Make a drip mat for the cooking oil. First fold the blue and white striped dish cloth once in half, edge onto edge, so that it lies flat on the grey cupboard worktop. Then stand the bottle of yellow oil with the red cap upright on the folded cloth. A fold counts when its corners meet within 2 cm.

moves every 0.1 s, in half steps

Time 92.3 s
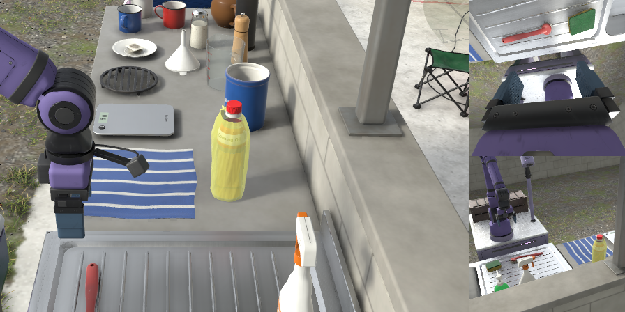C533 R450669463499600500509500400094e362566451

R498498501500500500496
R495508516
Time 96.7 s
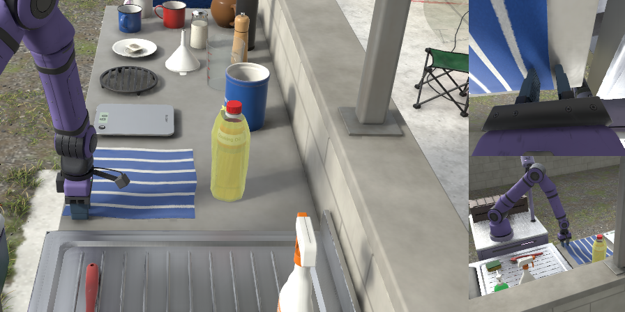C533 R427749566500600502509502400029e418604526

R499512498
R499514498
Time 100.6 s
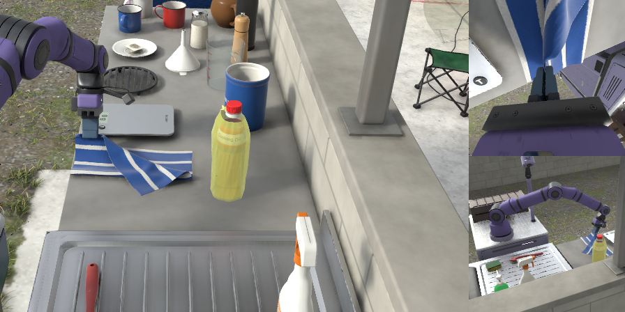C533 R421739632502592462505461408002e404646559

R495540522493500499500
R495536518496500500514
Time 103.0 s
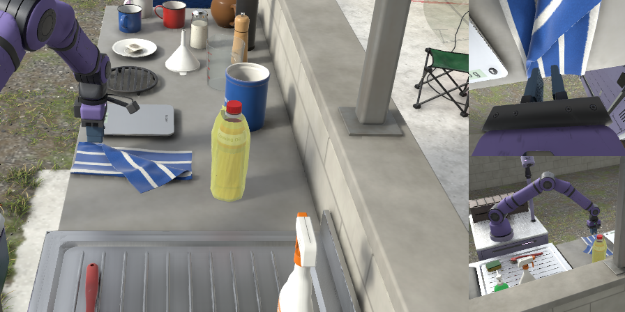C533 R427735624500600500505500400017e412622544

R569496423500500500505
R569496423
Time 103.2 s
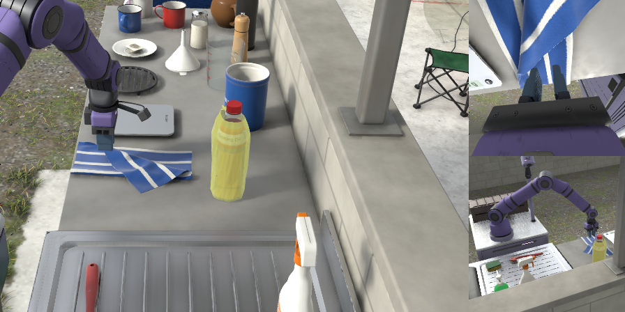C533 R435735615500600500505500400022e416618539

R568494426500500500503
R568496426e545478455
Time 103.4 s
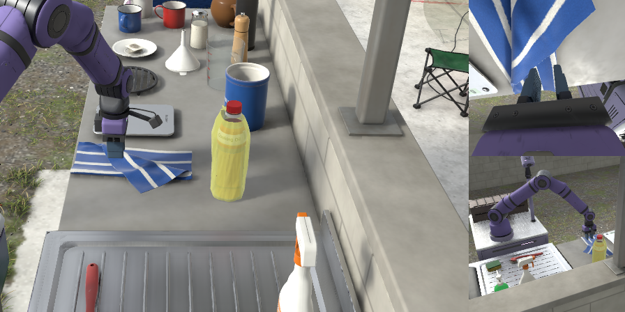C533 R443735608500600500505500400025e421615535

R568496426500500500503e544480454
R567496424e540482455
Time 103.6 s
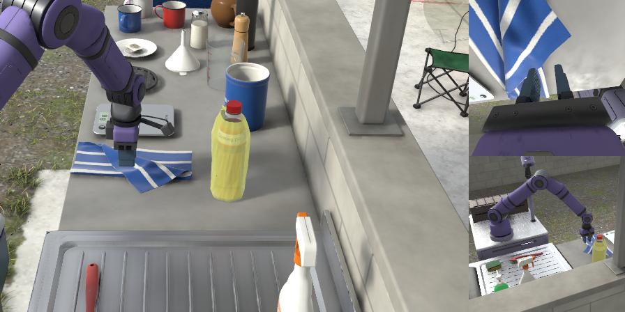C533 R451735600500600500506500400028e426613529

R563496429e537484457
R554496442e531488464
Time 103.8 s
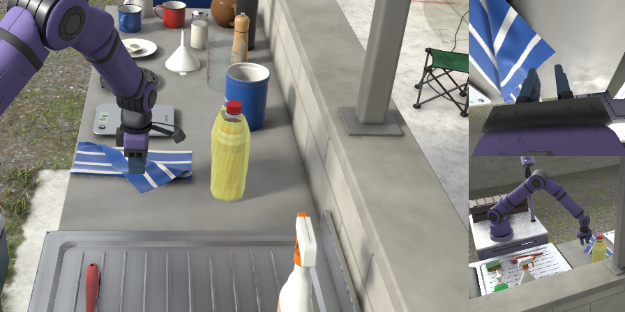C533 R458735592500600500505500400028e430611525

R540498455e522494473
R520496477e511496486
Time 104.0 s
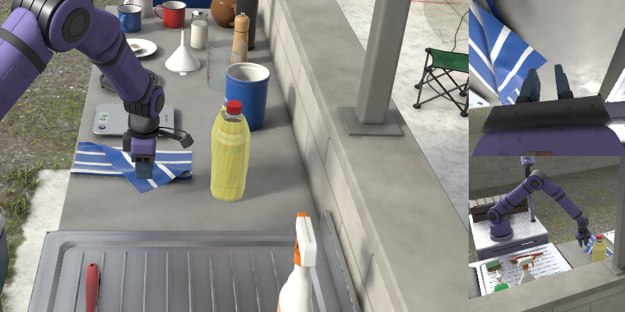C533 R462735588500600500505500400028e432610522

Re503498496
hold
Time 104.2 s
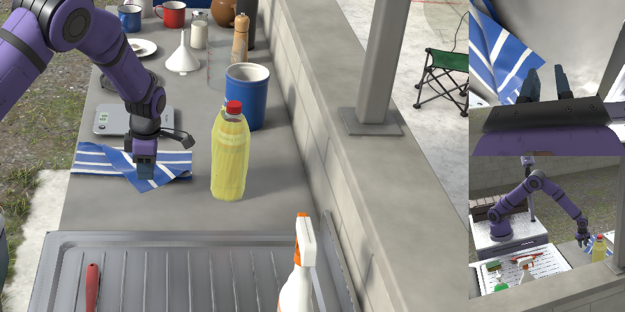C533 R462734588500600500505500400028e433610521

R497498499
hold
R499498498
R496508502500504500500
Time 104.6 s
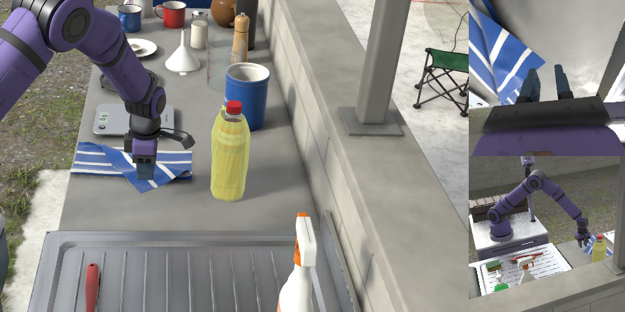C533 R462734588500600500505500400028e433610521

R489528505502514499500
R485544510502522499500
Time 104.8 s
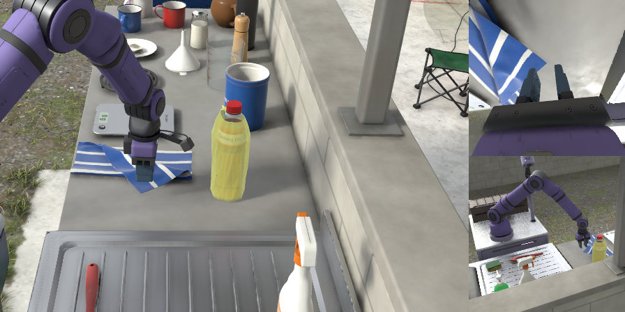C533 R461737589500600501501501400028e432611523

R485552510502524499500
R487550509502520499500
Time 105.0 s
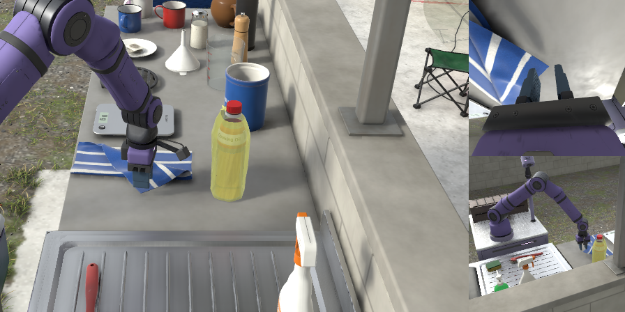C533 R460743590500600501492501400028e432615527

R490540503
R496524500500504500500
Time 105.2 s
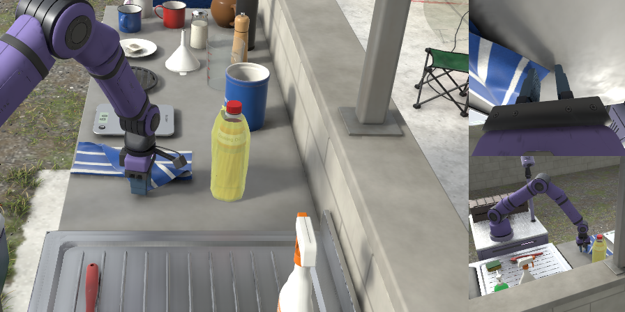C533 R459748591500600501487501401028e431617529

R499516498
R498506501502500499492
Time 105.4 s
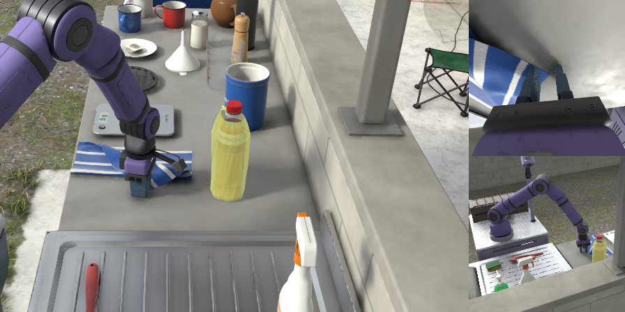C533 R459749591500600501487501401028e432619530

R499506503
R498506505500500500486
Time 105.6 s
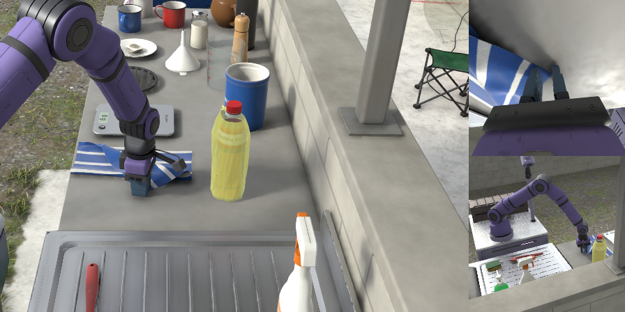C533 R459749591501600502487502401020e432619530

R498506505498500501500
R498506505498500501494
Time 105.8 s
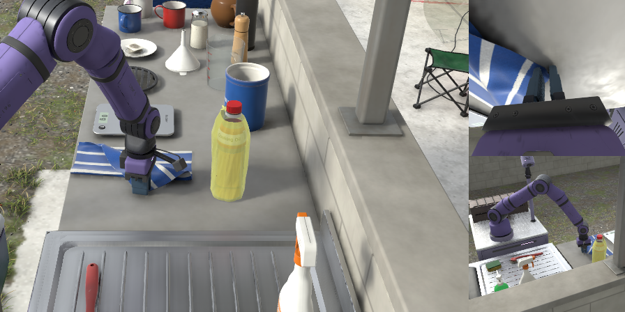C533 R459749592500600502487502401013e432619530

R499506507
R498506505500500500495
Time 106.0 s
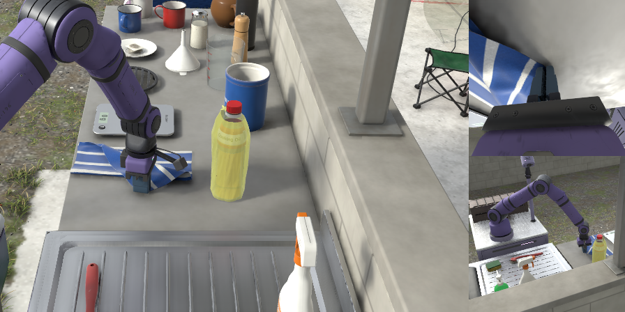C533 R459749593500600502486502401004e432620531

R498502501
R497502499
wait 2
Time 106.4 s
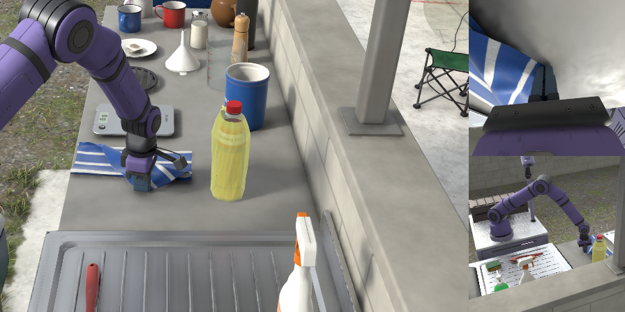C533 R459749593500600502486502401002e432620531

R500480504497502499500
R504456513497506499500
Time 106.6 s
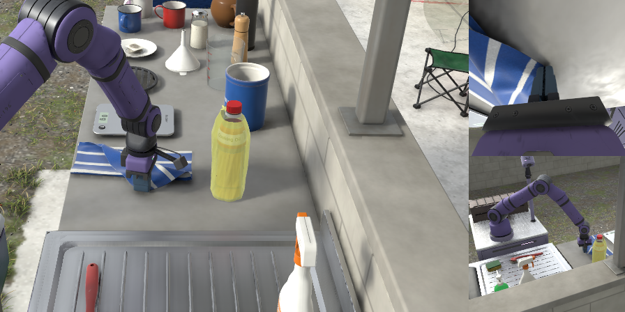C533 R459748594500600501486501401002e431619531

R511434522498512501500
R516424528498516501500e494480487
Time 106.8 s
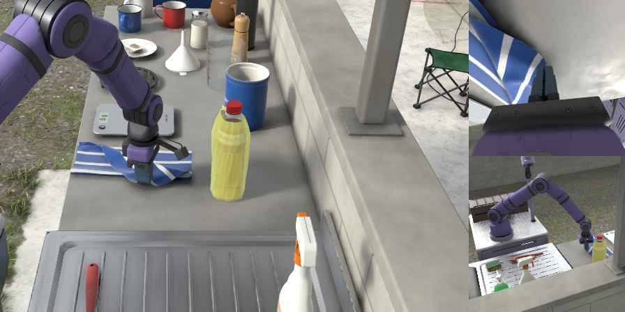C533 R460741596500600501482501402002e430617530

R520422535498520501500
R522426540500522500500
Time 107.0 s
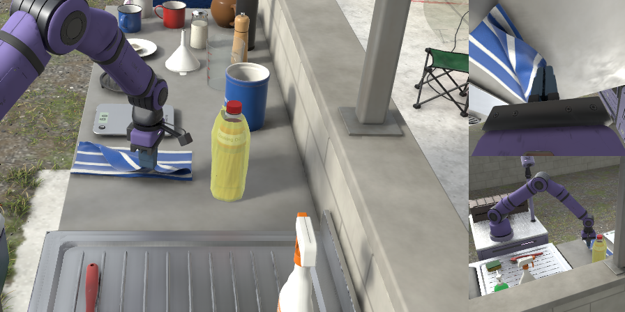C533 R463733600500600500474500403002e429615529

R523436547500524500500
R528442553500528500500
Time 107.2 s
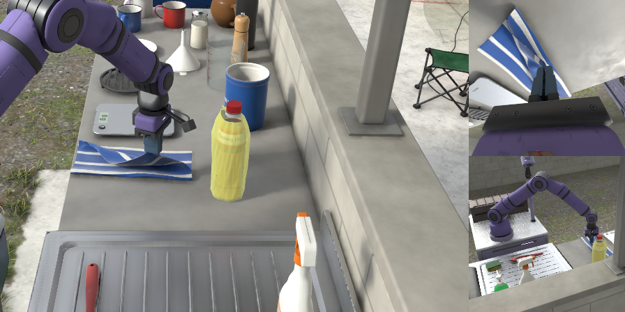C533 R465726605500600500466500406001e428615530

R530460556500530500500
R529478559502532499500
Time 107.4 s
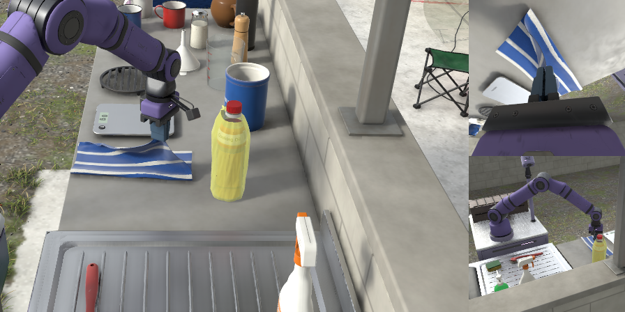C533 R469721612499600500455499411001e427618533

R531502558501532497500
R530518556499532498500
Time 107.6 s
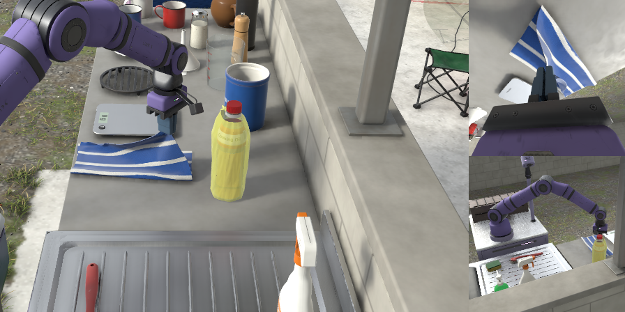C533 R472721618500600500445500417001e428624537

R526524548500526500500
R518522536502520499500
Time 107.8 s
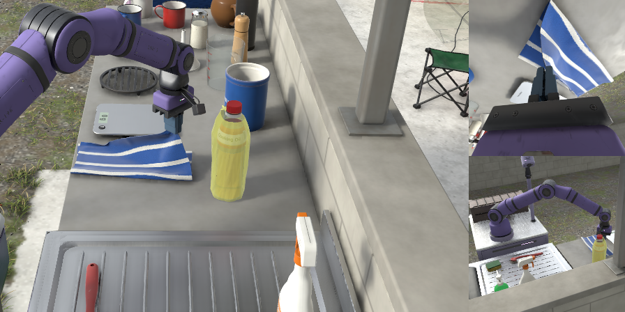C533 R475724624500600499436499423001e429632541

R509512518
hold
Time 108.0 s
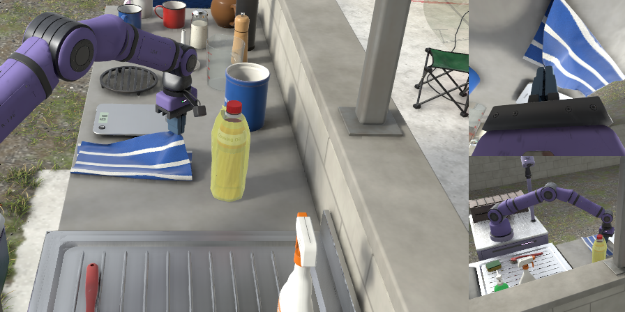C533 R476726626500600499433500426001e429636543

hold
hold
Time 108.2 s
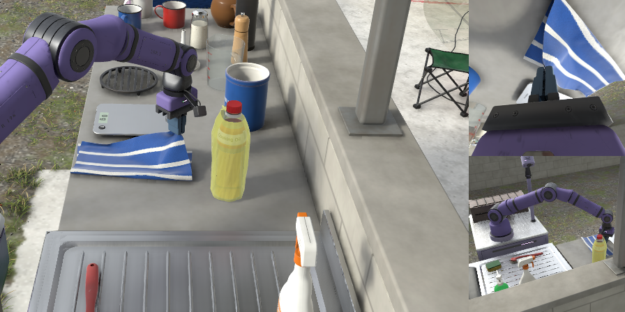C533 R477726626500600500433500426001e429635543

hold
R507514514
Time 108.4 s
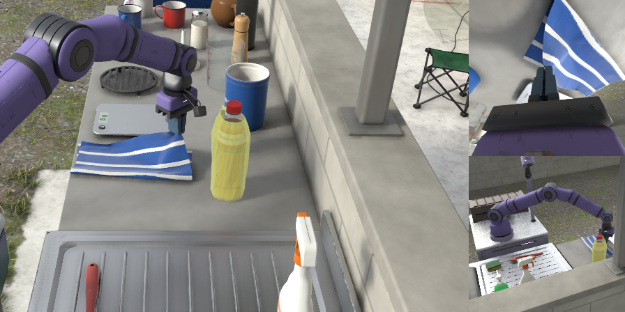C533 R477726627500600500433500426001e429635543

R518534531
R521550539
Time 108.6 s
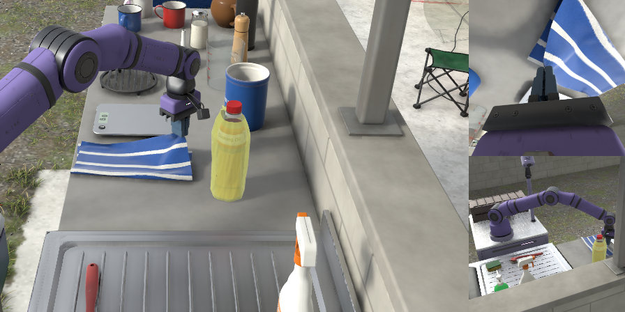C533 R479731631500600500433500426001e430642546

R520554537
R515554530
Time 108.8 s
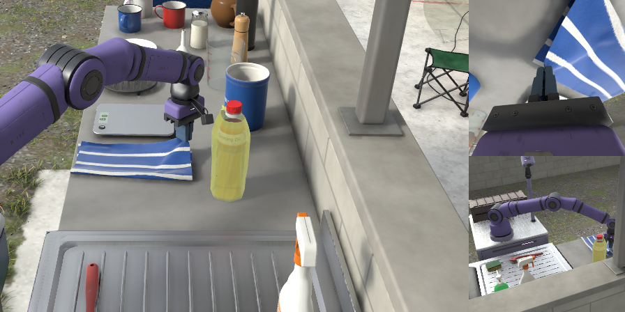C533 R481737635500600499433500426001e431653549

R511552522502502499500
R507546514
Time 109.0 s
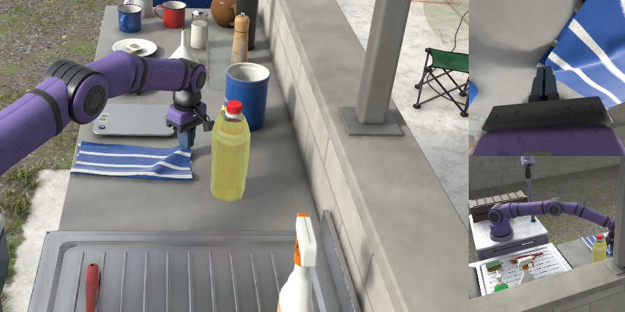C533 R483743637500600500433500426001e432662550

R504540509502500499528
R502522504
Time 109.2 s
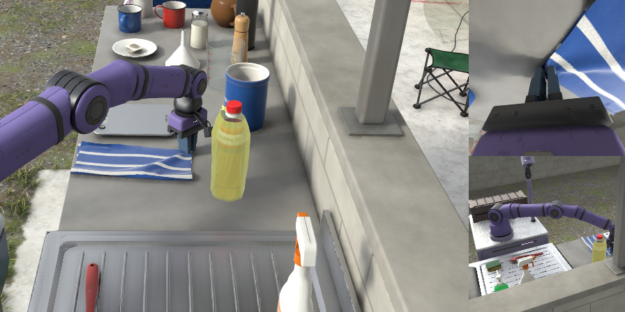C533 R483747638500600500433500426019e433668551

hold
hold
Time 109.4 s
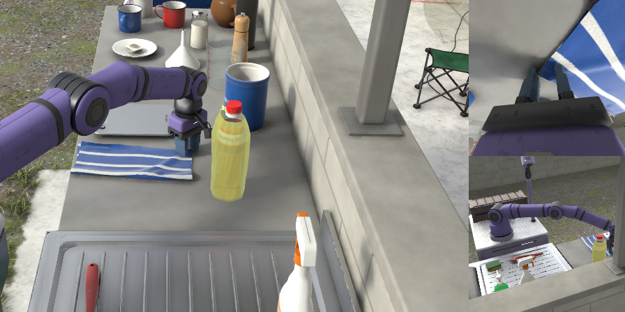C533 R483748638500600500433501426029e433669551

hold
hold
R499470498
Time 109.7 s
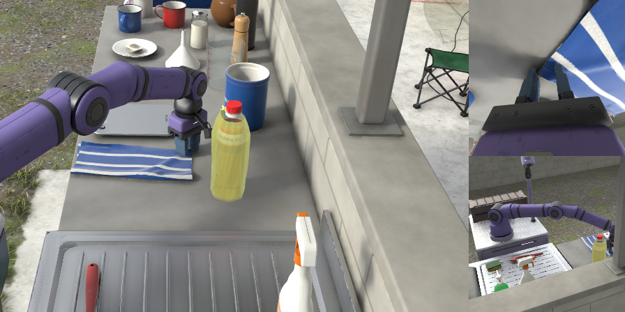C533 R483747638500600500433500426029e433669551

R500440496500500500506
R504414489
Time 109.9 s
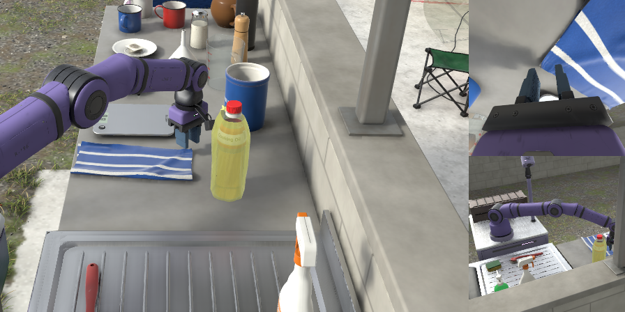C533 R483740638500600500433501426035e432665551

R511404481500500500513
R518396473
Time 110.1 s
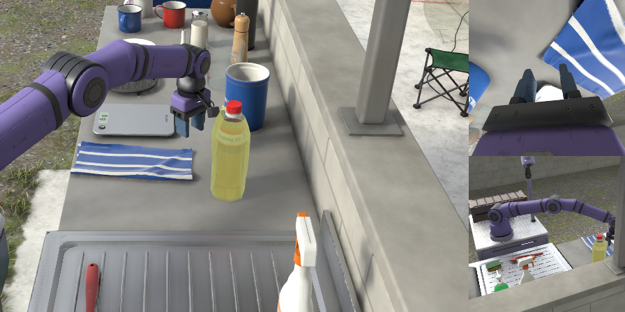C533 R485729636501600500433501426042e433657549

R519398466500500500508
R521394465
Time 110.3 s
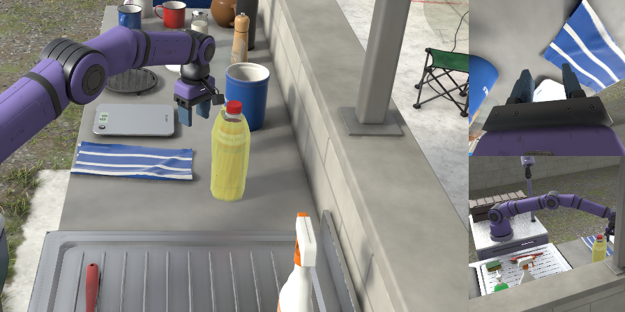C533 R487718632501600501433501426050e433649546

R521398465498500501507
R524402459
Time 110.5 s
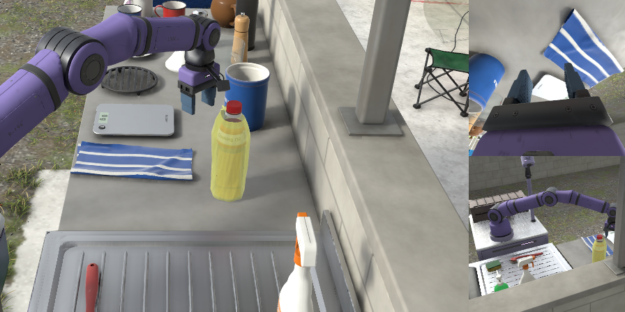C533 R490707629500600500433500426057e434642543

R526406454500500500504
R531410445
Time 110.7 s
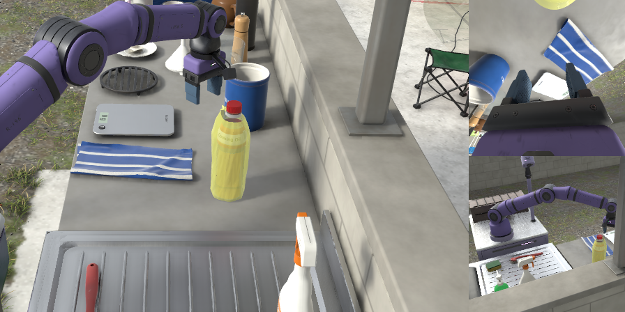C533 R493697623500600500433500426061e434635539

R535424436
R541434424
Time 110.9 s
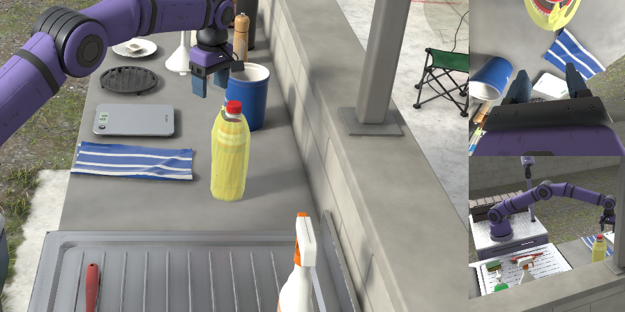C533 R498690616500600500433500426061e435629535

R541444421
R533460432
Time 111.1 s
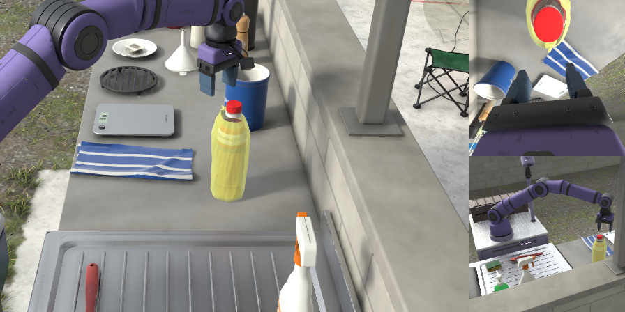C533 R502685608500600500433500426061e436622529

R524474450
R513486471e511490481
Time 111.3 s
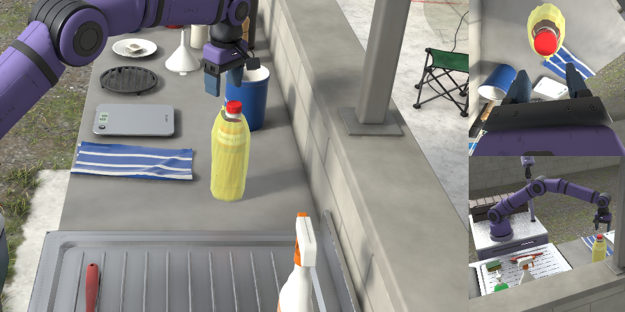C533 R505683604500600500433500426061e437619525

R504492489e509500491
hold
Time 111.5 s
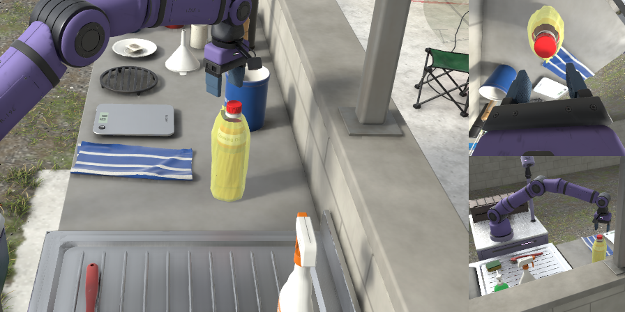C533 R505682603500600500433500426061e438618524

hold
R509508487500500500497
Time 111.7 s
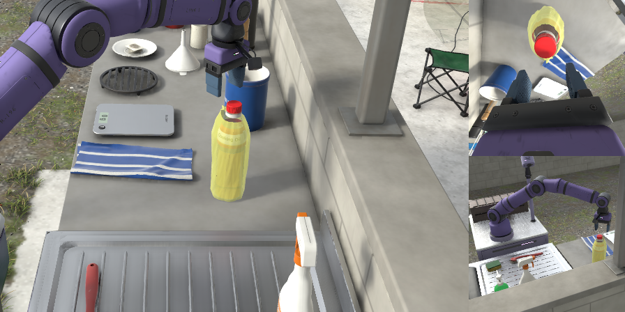C533 R505682603500600500433500426061e438618524

R519520475500500500492
R522530469
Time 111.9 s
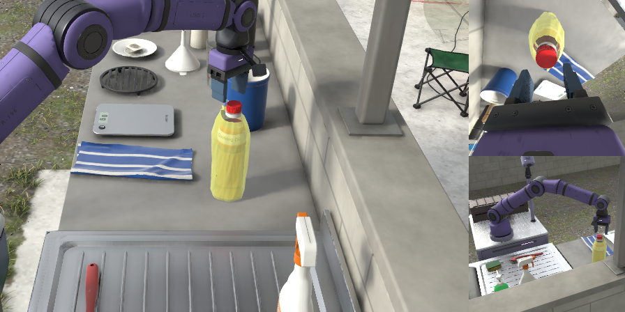C533 R508686600500600500433500426053e440618523

R518532473500500500497
R513532482
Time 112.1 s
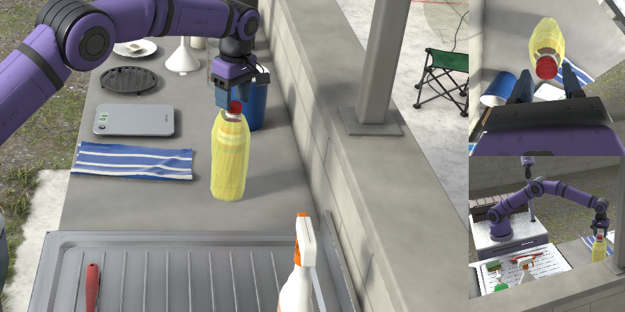C533 R510689597500600500433500426050e441619522

R506532490
R498518496
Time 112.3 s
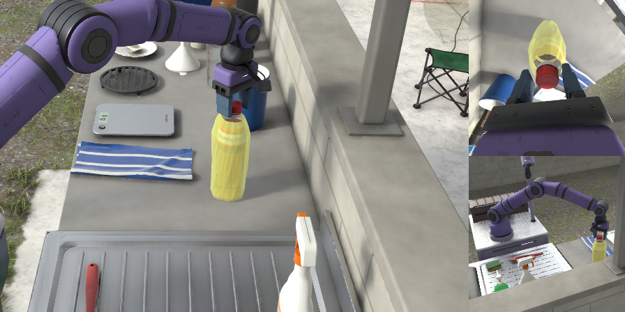C533 R511693597500600500433500426050e442620522

hold
hold
